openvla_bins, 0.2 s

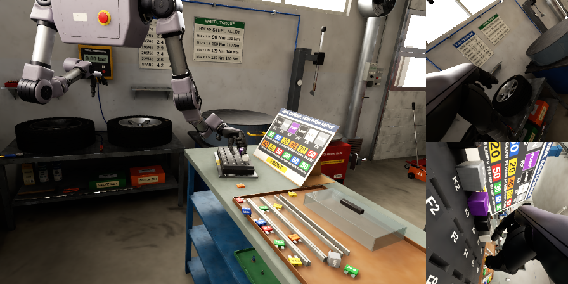R 123 48 1287, 7 80 -60, 99 -14 -7, 18, tips 15 22 125, 22 65 124, 5 44 74, -11 40 66, -27 38 59. L -632 -295 1513, -5 70 72, -27 68 -68, 96, tips 15 12 123, 26 -105 124, 5 -106 125, -16 -106 122, -40 -102 103. Base. Camera 508, 5 -95 -29

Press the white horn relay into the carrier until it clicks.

128 128 129 128 128 128 61 128 128 128 128 130 128 128 128 128 128 128 128 128 128 128 128 128 128 128 128 128 255 128 128 128 128 128 128 128 128 128 128 128 128 128 128 128 128 128 128
